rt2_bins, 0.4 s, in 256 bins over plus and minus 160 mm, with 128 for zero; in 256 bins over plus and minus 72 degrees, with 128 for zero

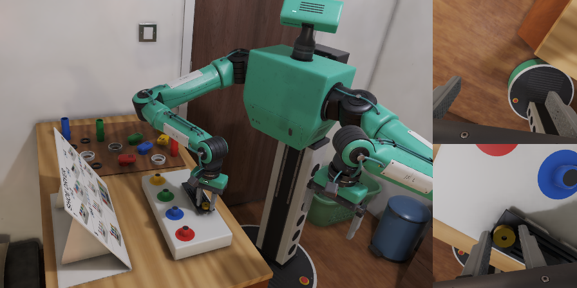R 477 17 91, 0 -1 -100, 39 -92 1, 35. L 453 398 280, 0 0 -100, 0 -100 0, 110. Base. Camera 1152 627 833, -65 -58 -49, -70 70 11

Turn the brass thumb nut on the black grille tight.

0 128 128 128 129 129 213 173 128 128 128 128 128 128 0 128 128 128
